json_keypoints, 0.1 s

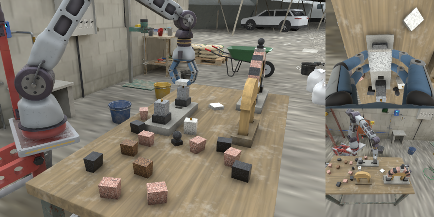R 866 -162 142, 1 0 -100, 49 -87 0, 47, tips 18 -31 146, 18 32 146, -18 32 146, -18 -31 146. Base. Camera 174 -1028 423, 52 78 -35, 83 -56 0
{"arm": {"points": [864.7, -162.5, 261.7, 849.2, -133.3, 141.5, 882.3, -191.7, 141.8], "thumb": [18.3, -30.9, 145.6], "index": [18.4, 32.2, 146.0], "middle": [-18.4, 32.1, 145.9], "ring": [-18.4, -31.1, 145.7]}, "base": [0.0, 0.0, 0.000]}

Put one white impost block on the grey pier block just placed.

{"arm": {"points": [864.5, -162.4, 251.7, 852.9, -139.8, 131.5, 878.7, -185.2, 131.8], "thumb": [18.3, -0.3, 133.3], "index": [18.4, -11.4, 126.5], "middle": [-18.4, -11.3, 126.4], "ring": [-18.4, 11.7, 126.3]}, "base": [0.1, 0.1, 0.000]}
